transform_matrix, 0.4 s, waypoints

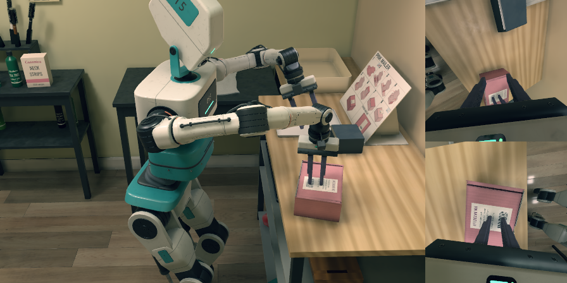R 528 -6 91, 4 0 -100, -100 -2 -4, 27. L 479 202 200, 41 -21 -89, 91 12 39, 60. Base. Camera 563 -1318 1031, -25 82 -52, 96 28 -3
right matrix: 0.017 -0.999 0.036 0.528 -1.000 -0.017 0.005 -0.006 -0.004 -0.036 -0.999 0.091; gripper: 0.027
left matrix: -0.019 0.912 0.410 0.479 0.970 0.117 -0.215 0.202 -0.244 0.394 -0.886 0.200; gripper: 0.060
base: 0.000 0.000 0.000

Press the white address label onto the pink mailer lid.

right matrix: 0.017 -0.998 0.059 0.525 -1.000 -0.017 0.010 -0.013 -0.009 -0.059 -0.998 0.114; gripper: 0.067
left matrix: -0.021 0.912 0.411 0.480 0.970 0.117 -0.211 0.202 -0.241 0.394 -0.887 0.199
